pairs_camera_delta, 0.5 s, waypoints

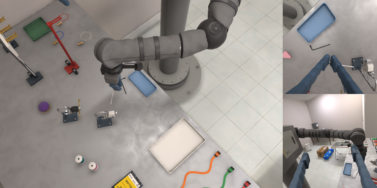R -229 -375 828, 91 38 -14, -41 87 -29, 124. L -99 -33 988, 1 40 91, -15 91 -40, 2. Camera 1771, -5 -40 -92

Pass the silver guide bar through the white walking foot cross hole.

L: position x=-5 y=+10 z=-7 rotation rx=-0.7 ry=-11.2 rz=-14.3 grip=-2
